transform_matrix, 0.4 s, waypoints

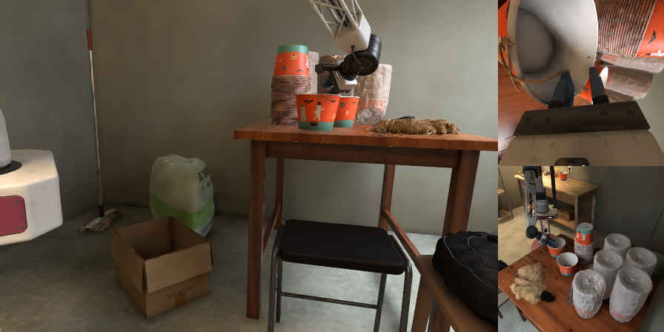R 1027 173 863, 17 84 -51, 3 52 86, 28. Camera 158 -619 802, 55 81 -19, 83 -55 2
matrix: -0.985 0.031 0.168 1.027 0.160 0.515 0.842 0.173 -0.060 0.857 -0.512 0.863; gripper: 0.028

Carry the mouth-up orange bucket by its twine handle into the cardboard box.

matrix: -0.819 0.169 0.549 1.006 0.571 0.342 0.747 0.153 -0.062 0.925 -0.376 0.872
